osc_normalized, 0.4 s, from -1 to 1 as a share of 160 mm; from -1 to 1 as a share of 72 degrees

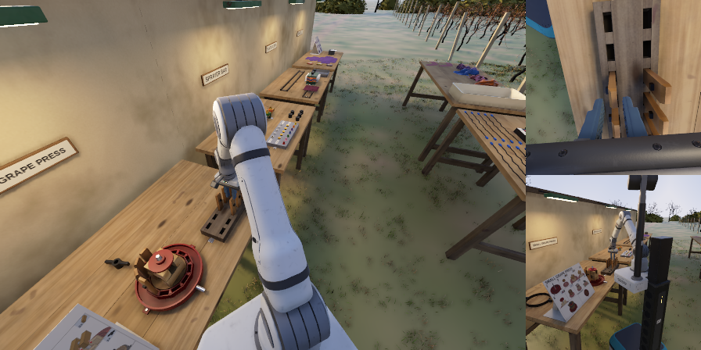R 602 -77 167, 1 0 -100, 79 61 1, 24. Base. Camera -4 108 844, 64 -38 -67, -50 -86 0

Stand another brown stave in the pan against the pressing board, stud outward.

[-0.003, 0.000, -0.050, 0.000, 0.000, 0.000, 0.57, 0.000, 0.000, 0.000]
